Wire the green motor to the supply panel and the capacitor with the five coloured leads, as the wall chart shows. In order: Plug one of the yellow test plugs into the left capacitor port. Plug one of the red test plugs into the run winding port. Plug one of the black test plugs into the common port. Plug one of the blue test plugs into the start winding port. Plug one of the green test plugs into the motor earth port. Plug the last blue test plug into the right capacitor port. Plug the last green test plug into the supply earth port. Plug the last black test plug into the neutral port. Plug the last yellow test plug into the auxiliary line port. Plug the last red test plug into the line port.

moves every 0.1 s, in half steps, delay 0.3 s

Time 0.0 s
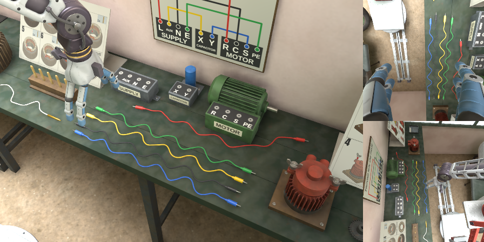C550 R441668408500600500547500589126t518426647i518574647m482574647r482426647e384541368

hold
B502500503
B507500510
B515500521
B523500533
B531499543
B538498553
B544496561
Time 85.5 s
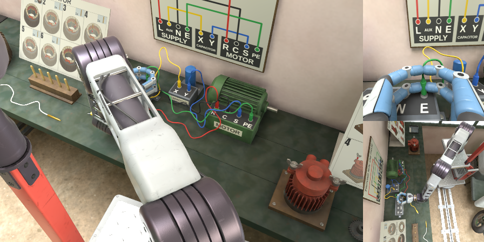C550 R468718488547500588588500453000t519494631i518506630m482510629r482489629e454632399

hold
hold
hold
hold
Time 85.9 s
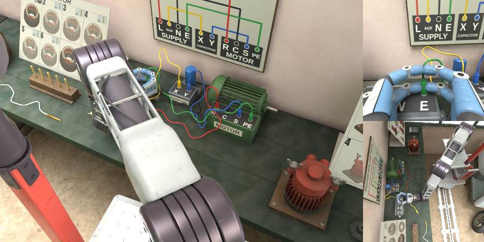C550 R469719488547500588588500453000t519494631i518506630m482510629r482489629e454632399

R500508500t500514488i500477482m500479485r500522485
R500502500t500503494i500491492m500491493r500510493
Rt500489500i500509499m500506500r500495500
R498502496t500485501i500516500m500511501r500489501
R491500482t500484502i500518502m500512502r500488502
R483494466501500502500t500492501i500512502
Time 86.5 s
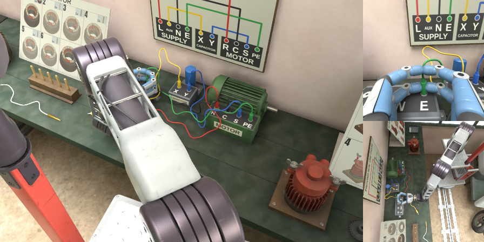C550 R468718488547500588588500453000t519491629i518506629m482511629r482489629e454631399

R476492456496504509500t500498500i500504501m500504501r500497501
R474492453489508514500t500501499m500501500
R470492450482514522500i500499500m500499500r500501500
R469492448478518531500
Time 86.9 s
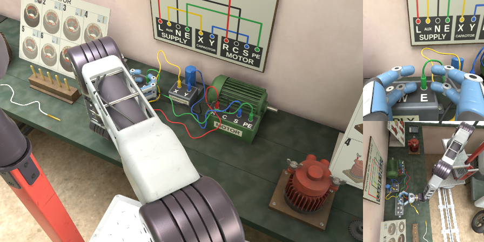C550 R466718482548502588588501452029t519477631i518523631m482522631r482478631e451628397

R466490446474522538500
R462492443470524542500
R460494442466526544500
R460496442467526546500
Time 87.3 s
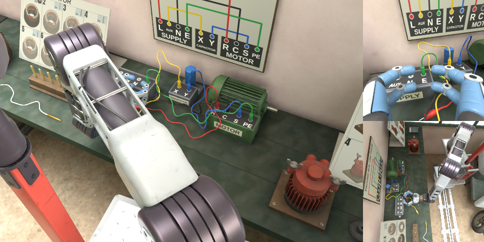C550 R459717472555524580581511442028t519478630i518522631m482521631r482478631e444614391

R461500446467526546500
R464504451465526547500
R465508457465526547500
R468510463465526547500
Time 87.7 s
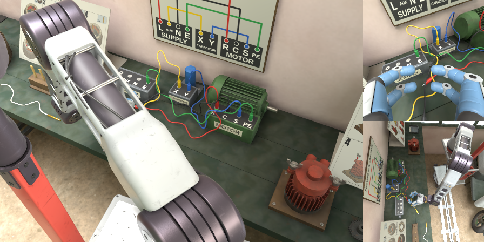C550 R451717459554557562564519426028t519478630i518522631m482521631r482478631e442598385

R473516469465526547500
R476520474465526547500
R481524480465526547500
R486526485467524546500
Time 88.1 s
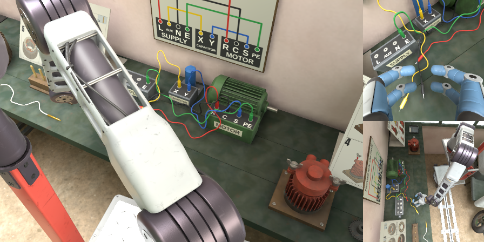C550 R444720450540584537543518412028t519478630i518522631m482521631r482478631e447588384

R493528495470522542500
R496530500474520538500
R500532504478516531500
R503530505483512524500
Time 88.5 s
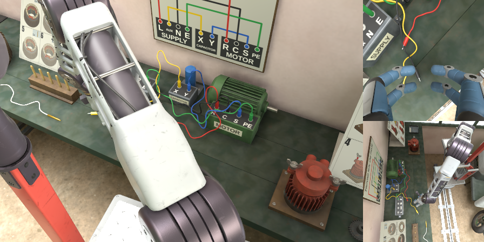C550 R440726446517598512523508403028t519478630i518522631m482521631r482478631e455588389

R503520505491506513500
R502508504496502506500
hold
hold
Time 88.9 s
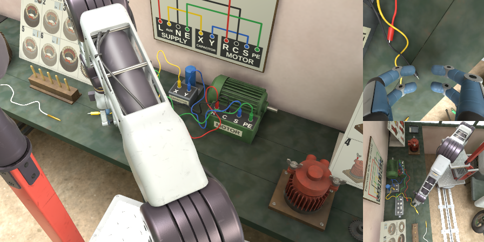C550 R440731447501600500514500401028t519478630i518522631m482521631r482478631e461593394

hold
R504510516501494497500t500498500i500502500m500502500r500498500
R507520532502486495500t500496500i500504500m500504500r500496500
R508534538501482493500t500497500
R505540533502482495500
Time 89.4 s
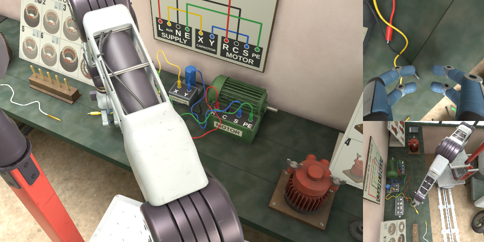C550 R439731447500600500514500401028t519478630i518522631m482521631r482478631e461594395

R503546519501488497500
R501542506
R500526500
hold
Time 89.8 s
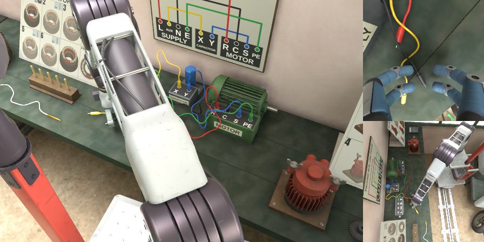C550 R441738454504600501526500403035t519475630i518525631m482525631r482475631e461603398

hold
Rt500504500i500498500m500499500r500501500
Rt500507500i500495500m500495500r500505500
Ri500495500
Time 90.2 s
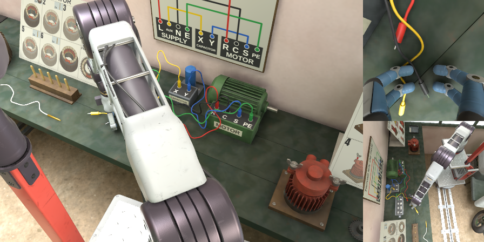C550 R441743454504600501527500404035t519475630i518526631m482525630r482475630e461606399

Rt500503500i500495500m500495500r500505500
Rt500501500i500495500m500495500r500505500
Rt500501500i500495500m500495500r500505500
Rt500502500i500495500m500496500r500505500
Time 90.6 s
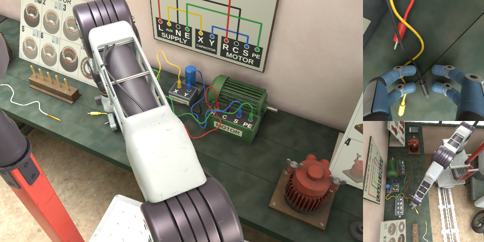C550 R441743454504600501527500404024t519481630i518521631m482521630r482479630e461606399

Rt500503500i500495500m500496500r500504500
Rt500503500i500495500m500496500r500504500
Rt500503500i500495500m500496500r500504500
Rt500504500i500495500m500496500r500504500
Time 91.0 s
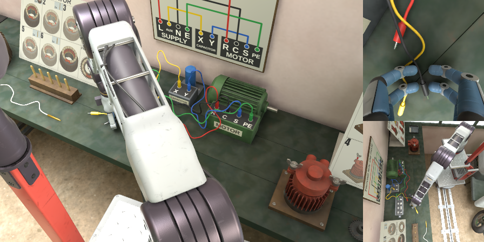C550 R441743454504600501527500404017t519483630i518516631m482516630r482484630e461606399

Rt500504500i500495500m500496500r500504500
Rt500504500i500495500m500501500r500499500
Rt500504500i500495500m500501500
Rt500504500i500495500
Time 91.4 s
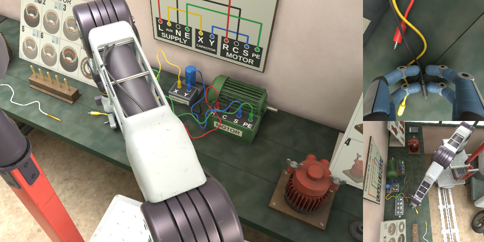C550 R441743454504600501527500404007t519487631i518510631m482513630r482487630e461606399

Rt500504500i500495500
Rt500505499i500494499
Rt500505499
Rt500507495i500489492m500490495r500510495
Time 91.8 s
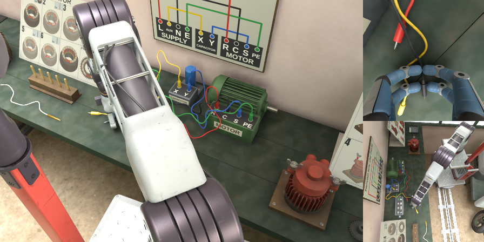C550 R441743454504600501527500404000t519490631i518506632m482513630r482487630e461606399

Rt500513489i500479483m500481488r500519488
Rt500519484i500472475m500474481r500526481
Rt500518485i500473477m500476483r500524483
Rm500477484
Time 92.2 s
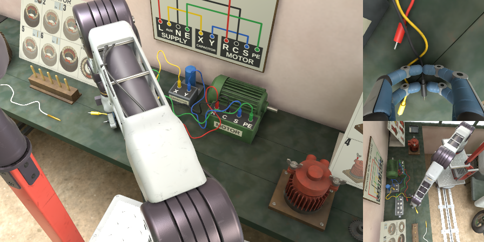C550 R441742454504600501527500404000t519491632i518505632m482511630r482488629e461606399

hold
hold
hold
hold
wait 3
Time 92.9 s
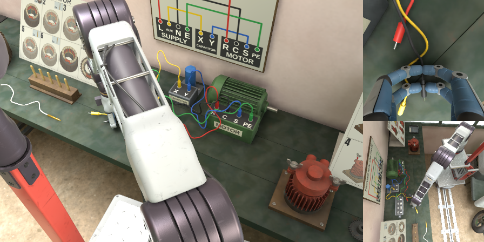C550 R441743454504600501527500404000t519492631i518505631m482510629r482489629e461606399

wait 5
R501484502501500497500
R501466502502498495500
R501448506510494484500
R502440508516492474500
R503434514522488464500
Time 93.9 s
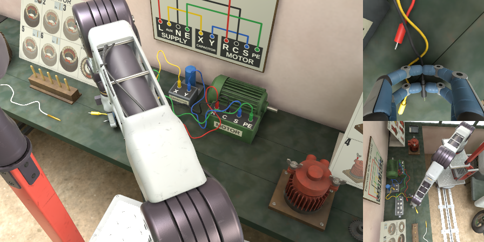C550 R441740454505600502527500404000t519492631i518505631m482510629r482489629e461604398

R506432521526486458500
R509434531529484452500
R513438538534482447500
R514446546535482444500
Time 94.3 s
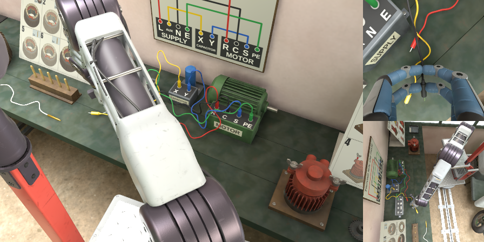C550 R443727458526595516535506407000t519492631i518505631m482510629r482489629e454596392

R516456550535482444500
R519468555535482444500t499517487
R522476556536482446500
R524488557536482446500
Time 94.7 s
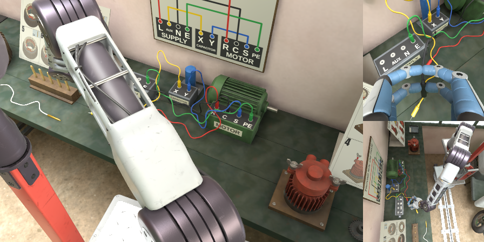C550 R447715467554574540550511414000t519492631i518505631m482510628r482489629e446598389

R526494556536482446500
R527502554534482447500
R527506549531484451500t500518486
R527510540526486458500
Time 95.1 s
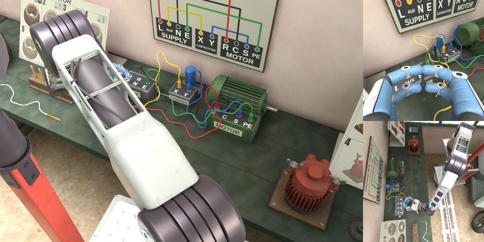C550 R452710479569539561563509423000t519492631i518504631m482510628r482489629e442613390

R523510533522488464500m500477484
R524510530515492477500i500474477
R526512529507496487500
R519506520
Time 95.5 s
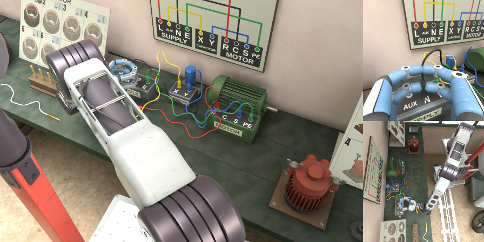C550 R457710488569506572572502431000t519492631i518504631m482510628r482489629e444632393

hold
hold
hold
hold
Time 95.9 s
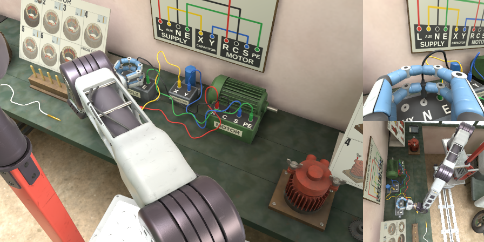C550 R460712492568500573573500432000t519492631i518504631m482510629r482489629e447638395

R503502505
R502506508
R504508507
R501510502
R500514500
R499516498
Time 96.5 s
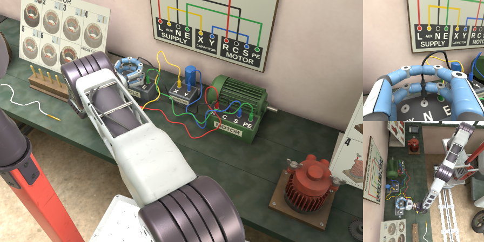C550 R461712493568500573573500432000t519492631i518504631m482510629r482489629e447639395

R498510496
R498506496
R498510496
R499518498
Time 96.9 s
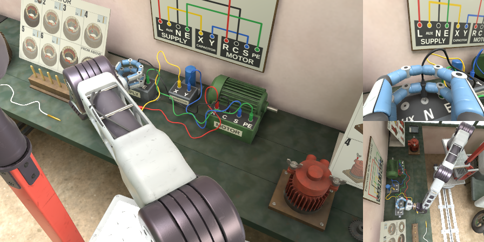C550 R461715493568500573573500432000t519492631i518504631m482510629r482489629e448642395

R499524498
R499524498
R501522497r500524484
hold
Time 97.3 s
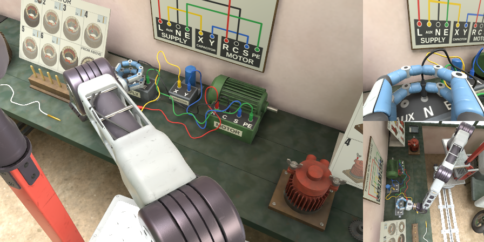C550 R460716493568500573573500432000t519492631i518504631m482510629r482489629e448644394

hold
R500512500
hold
hold
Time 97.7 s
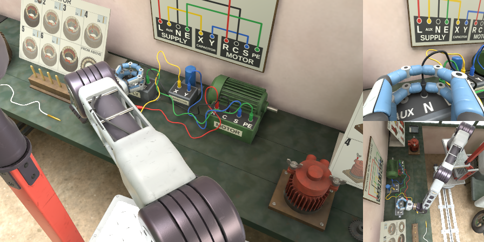C550 R460718493568500573573500432000t519492631i518504631m482510629r482489629e448645394

hold
R502506499t500516487i500477481m500479486r500521486
R502502499t500505493i500492491m500491494r500509494
Rt500491499i500510498m500506500r500495500
R499502498t499486501i500517500m500511502r500489502
R487500487t499485502i500519501m500512502r500488502
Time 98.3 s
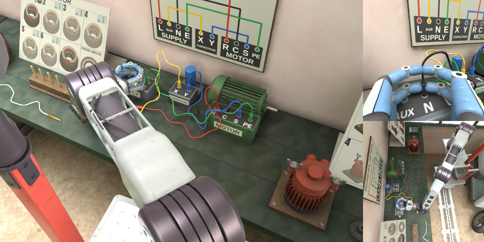C550 R460718493568500574574500432000t519492631i518504631m482510629r482489629e447644394

R472494471t500492501i500513502
R463492463497504508500t500498499i500505500m500503500r500497500
R464492460494508519500t500501499
R462492461489514528500i500499500m500499500
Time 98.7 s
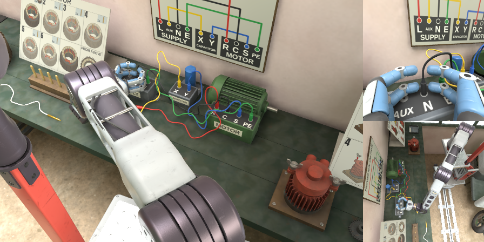C550 R459718491568500573573500432026t518478632i518520630m482520630r482480631e445643393

R459492458487518536500t500501500
R455494455483522542500
R452492453481524547500
R452496453479524551500
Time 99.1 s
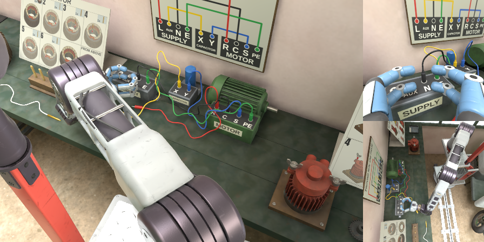C550 R451717483571514569569506427028t518478630i518522630m482522630r482478630e439633390

R453498454480526553500
R455500460480526553500
R457504463478526554500
R461508468478526554500
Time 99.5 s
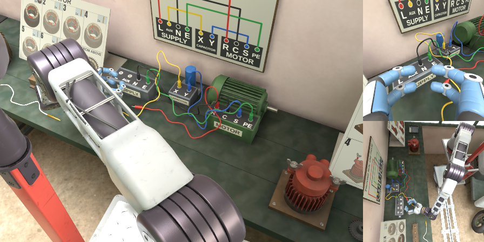C550 R441717473571545554552517416027t518478631i518522631m482521631r482478630e436619387

R466512472478526554500
R471516479480526553500
R477520480479526551500
R482526487477524552500
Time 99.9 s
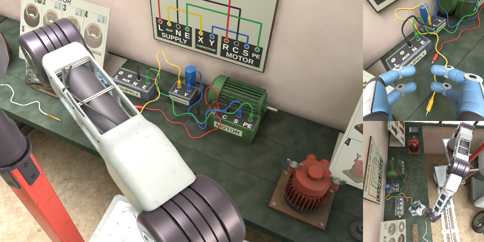C550 R432719465557575534529520406027t518478631i518522631m482521631r482478630e439608387

R487530491479524551500
R494530496481522547500
R498530501484520544500
R503530505487516536500
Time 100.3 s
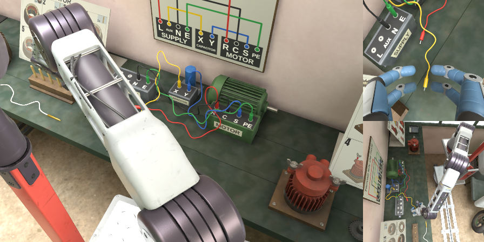C550 R426723461530594514506512401027t518478631i518522631m482521631r482478630e447604391

R504530509489512528500
R504522507
R504510503496504506500
hold
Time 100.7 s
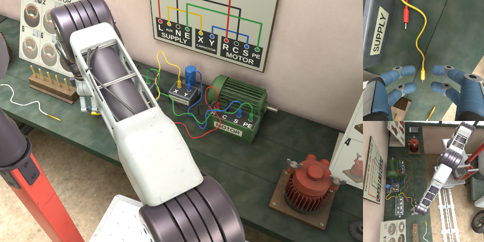C550 R425729460505600502491502400027t518478631i518522631m482521631r482478630e454605396

hold
R500500500
hold
hold
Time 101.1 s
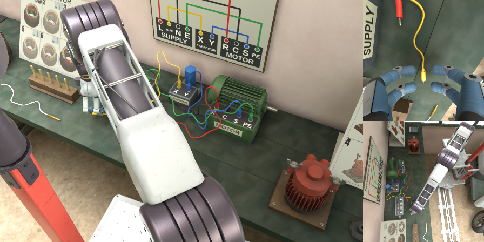C550 R425731461500600500488500401027t518478631i518522631m482521631r482478630e456607397

R500528500502498499500t500503500i500497500m500497500r500503500
R498552501t500504500i500495500m500495500r500505500
R498562501t500504500i500495500m500495500
R498546501t500503500i500495500m500495500r500505500
R500528500t500503500i500495500m500495500r500505500
R500510500t500503500i500495500m500495500r500505500
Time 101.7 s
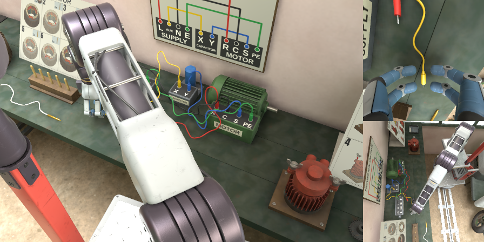C550 R425738461500600500489500401021t518481631i518519631m482518631r482481630e455613398

Rt500503500i500495500m500495500r500505500
Rt500504500i500495500m500495500r500505500
Rt500504500i500495500m500501500r500499500
Rt500504500i500495500m500501500r500499500
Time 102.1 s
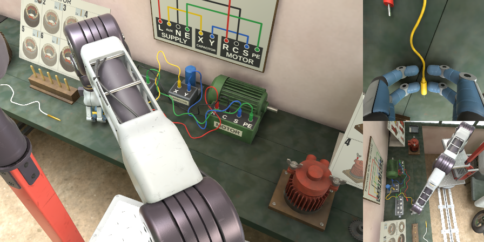C550 R425743461500600500489500401012t518485631i518513631m482513630r482486630e454616398

Rt500504500i500495500
Rt500504500i500495500
Rt500504500i500495500
Rt500505500i500494500
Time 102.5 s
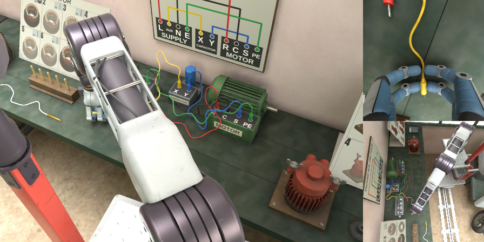C550 R425743461500600500489500401002t518490631i518508631m482513631r482486631e454616398

Rt500503498i500494497m500495498r500505498
Rt500510492i500484489m500485491r500515491
Rt500516487i500476480m500476484r500524484
R500494500t500518485i500474477m500475481r500525481
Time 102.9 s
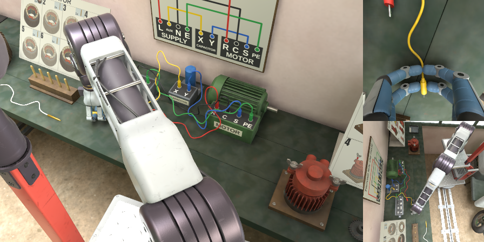C550 R425742461500600501489501401000t518491632i518506632m482513631r482486631e454616398

R501478502499498498500t500517487i500475479m500476483r500524483
R502460504503494492500
R503452505508490480500
R504444509513486469500
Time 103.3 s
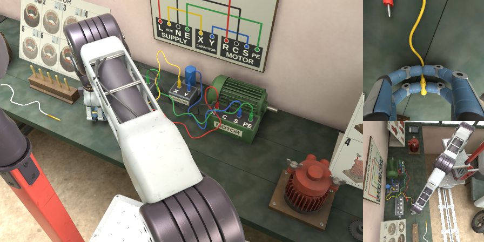C550 R425742461500600500489500401000t518493630i518504630m482510629r482489629e455615398

R507442514515482459500t501517487
R511438521519478453500
R516440528520476447500r500525483
R522444534522474446500
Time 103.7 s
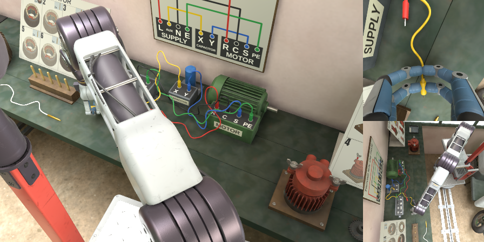C550 R426732463515599507498507400000t518493630i518504630m482510629r482489629e450609394

R523452538521474445500
R527462540521474445500
R529470544521474445500
R531476545523474444500
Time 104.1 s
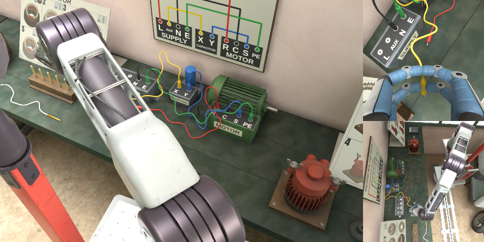C550 R431720469545586525519517403000t519494630i518503629m482510629r482489629e443610390

R532484546523474444500
R534492546521474445500
R535496547521474445500
R534502546522474446500
